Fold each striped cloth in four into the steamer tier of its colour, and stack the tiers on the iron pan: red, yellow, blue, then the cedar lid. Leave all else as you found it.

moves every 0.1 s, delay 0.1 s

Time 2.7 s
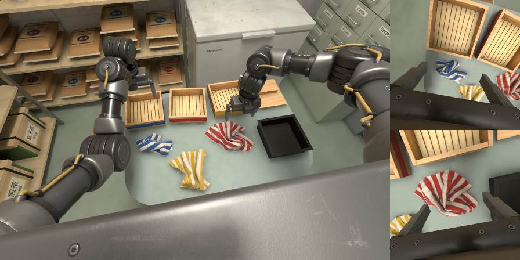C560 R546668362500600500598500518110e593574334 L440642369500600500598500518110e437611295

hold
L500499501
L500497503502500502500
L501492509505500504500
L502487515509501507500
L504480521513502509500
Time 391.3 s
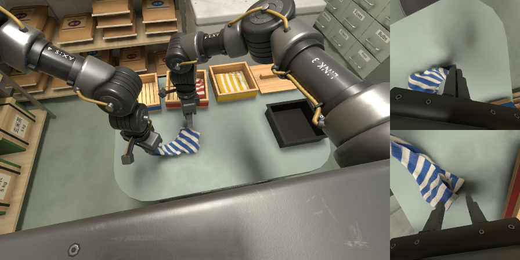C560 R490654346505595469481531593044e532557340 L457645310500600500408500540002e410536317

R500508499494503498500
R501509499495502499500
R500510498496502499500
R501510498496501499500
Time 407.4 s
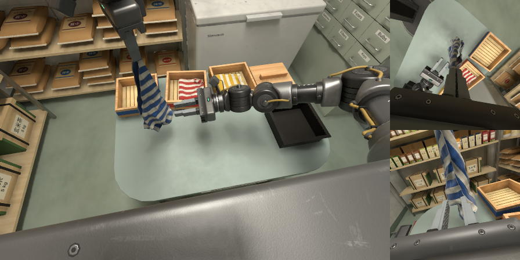C560 R480622339402516491490500600022e603583326 L462569338500600500437500578002e415484296

R507503500500500501500 L499500500500457500500
L500500500500454500500
L500500499500453500500e497506505
L500500499500452500500e499502502
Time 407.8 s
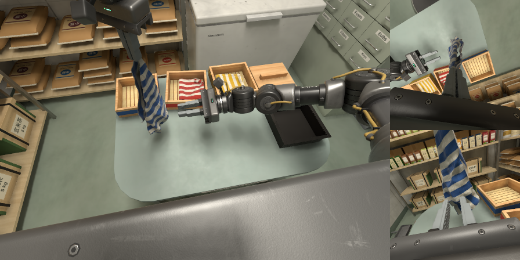C560 R482623339402514490490500600022e604583325 L462569338500600501405500532002e414487298

L500500499500451500500e500498499
L500500500500450500500
L500500500500450500500e500499499
L500500500500450499500e500499499
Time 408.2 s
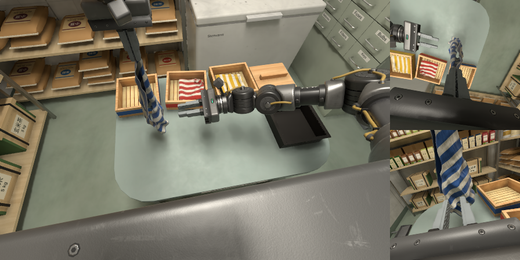C560 R482624339402514490490500600022e604583325 L462569338500600501405500469002e414488298

L500499500500451499500
L500499499499453500500e499502501
L500500500499455500500e501499499
R501500500 L500500500500458500500
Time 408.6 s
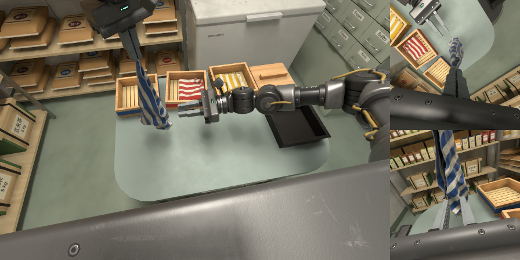C560 R482624339402514490490500600022e604583325 L462569338500600500435501424002e413488298

L500500500500461500500
L500500499500464500500e500498499
L499500500500469500500
L500499500500473500500e502496497
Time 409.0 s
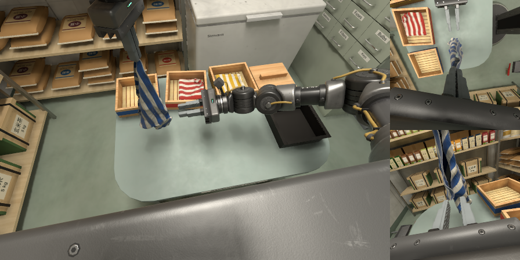C560 R482624339402514490490500600022e605583324 L462569338500600500487500401002e414487298

L500500499500479500500
L500500500500485500500
L500500500500490500500
hold
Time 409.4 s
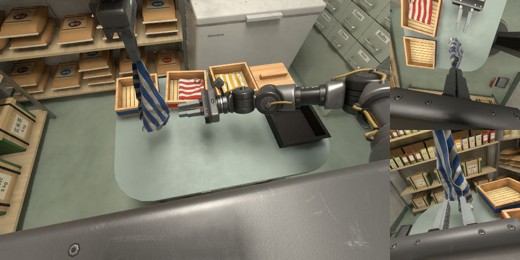C560 R482623339402514490490500600022e604583324 L462569338500600500513500401002e414487298

hold
hold
hold
hold
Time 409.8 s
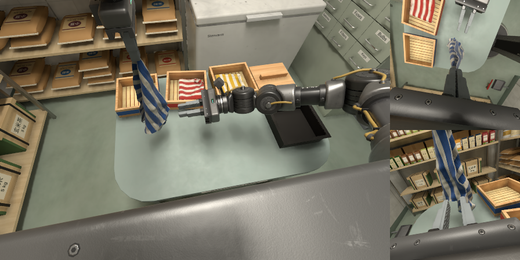C560 R482623339402514490490500600022e605583324 L462569338500600500516500401002e414487298

hold
hold
hold
hold
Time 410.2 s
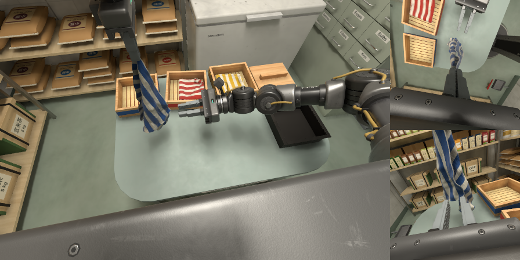C560 R482623339402514490490500600022e605583324 L462569338500600500516500401002e414487298

hold
hold
hold
hold
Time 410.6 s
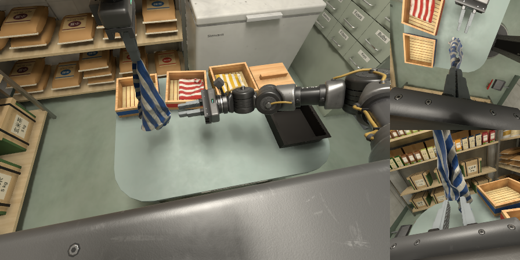C560 R482623339402514490490500600022e605583324 L462569338500600500516500401002e414487298

hold
L500500500500499500500
R499498499500499500500
R498495498500497500500
R496491497500496500500
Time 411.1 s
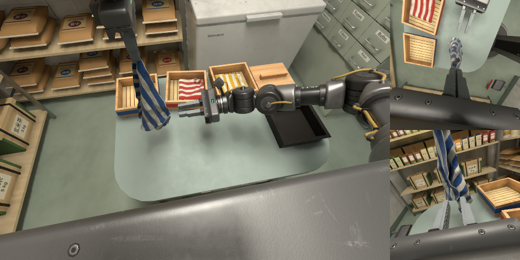C560 R482623339402514490490500599022e604583325 L462569338500600500517500401002e414487298

R496488497500494500500e495488508
R495485496500493500500
R495485496500493499500
R494485495500493499500
